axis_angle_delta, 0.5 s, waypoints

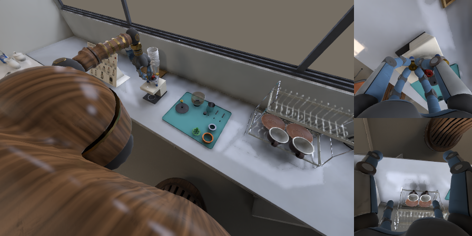R 365 -468 1303, 0 0 -100, 61 79 0, 195, tips 0 -110 179, 109 0 179, 0 109 179, -109 0 179. L 621 711 1070, 5 -7 -100, 97 26 3, 22, tips 0 20 179, 21 -1 179, 0 -21 180, -21 0 179. Base. Camera 93 43 1656, 47 33 -82, 57 -82 0

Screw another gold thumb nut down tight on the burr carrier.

right position: 0.0 0.0 0.0; middle: 0.0 0.0 0.0; ring: 0.0 0.0 0.0
left position: 0.0 -0.1 0.1; rotation: -0.16 0.42 -0.89 0.2; gripper: 2.9; thumb: 0.0 0.4 -0.2; index: 0.3 0.1 0.0; middle: 0.1 -0.3 -0.1; ring: -0.3 0.0 0.0
base: 0.0 0.0 0.0
